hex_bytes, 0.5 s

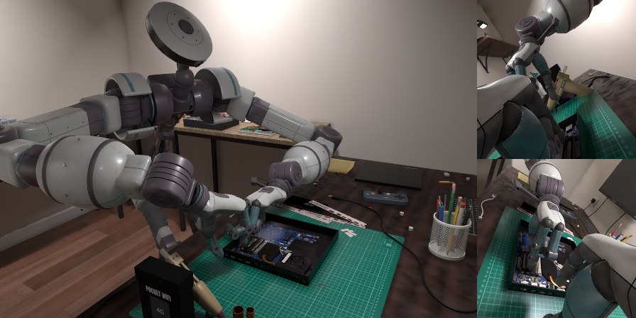R -30 437 695, 12 99 7, 81 -14 56, 30, tips 21 23 153, 22 93 154, 9 55 93. L 12 489 794, -27 82 -51, 38 58 72, 0, tips 29 -54 100, 26 -59 153, 8 -54 93. Base. Camera 1273, -1 31 95, 100 3 0

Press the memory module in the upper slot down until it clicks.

800800800800800800BEB8008008008008008008008008007FF81581E800800800FFF8008008007FB8167FD800800800800800800
